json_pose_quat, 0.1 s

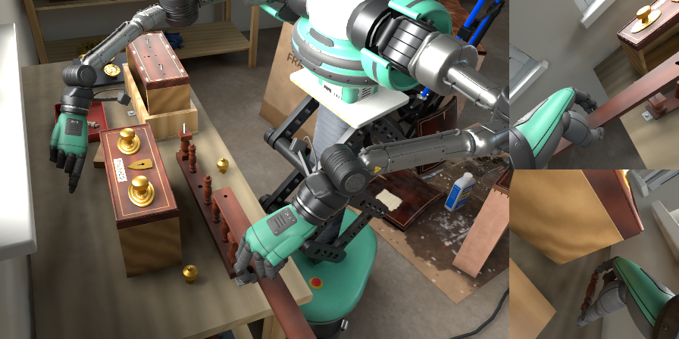R 708 -111 42, 28 -10 -95, 34 94 0, 64, tips 14 -8 124, 16 96 126, 6 45 63, -10 43 56, -22 42 51. L 536 407 153, 1 1 -100, -98 18 -1, 29, tips 15 -24 124, 23 -68 125, 6 -68 126, -10 -43 56, -22 -42 51. Camera 838 775 773, -45 -61 -65, -83 55 6
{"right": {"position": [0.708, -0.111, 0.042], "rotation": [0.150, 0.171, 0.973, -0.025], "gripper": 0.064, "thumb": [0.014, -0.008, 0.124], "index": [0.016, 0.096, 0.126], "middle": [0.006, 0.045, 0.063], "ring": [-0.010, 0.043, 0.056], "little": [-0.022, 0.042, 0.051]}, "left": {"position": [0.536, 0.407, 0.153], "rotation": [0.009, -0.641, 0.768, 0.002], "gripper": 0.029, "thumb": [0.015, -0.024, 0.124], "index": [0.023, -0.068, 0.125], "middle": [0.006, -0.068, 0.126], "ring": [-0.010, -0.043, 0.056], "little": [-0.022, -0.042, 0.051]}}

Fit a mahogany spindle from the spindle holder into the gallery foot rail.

{"right": {"position": [0.708, -0.111, 0.035], "rotation": [0.155, 0.172, 0.973, -0.017], "gripper": 0.049, "thumb": [0.014, 0.001, 0.126], "index": [0.016, 0.087, 0.127], "middle": [0.006, 0.044, 0.063], "little": [-0.021, 0.041, 0.051]}, "left": {"position": [0.536, 0.407, 0.154], "gripper": 0.014, "thumb": [0.016, -0.045, 0.117], "index": [0.023, -0.060, 0.123], "middle": [0.006, -0.056, 0.121]}}
